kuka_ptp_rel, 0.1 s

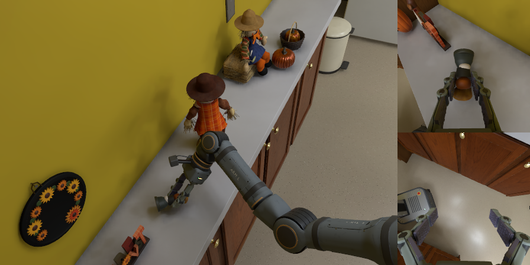R joints 45 14 73 36 -108 117, 635 -230 90, 18 39 -91, 93 -37 2, 106. L joints 36 37 60 -15 -96 67, 495 666 48, -19 68 -71, 98 10 -17, 32. Torso joints 756. Camera -58 639 999, 63 -9 -77, -27 -96 -10

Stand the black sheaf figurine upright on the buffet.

L: PTP_REL {A1 -0.84, A2 0.66, A3 1.00, A4 0.79, A5 0.06, A6 -4.16}
L: GRIP(0.0)
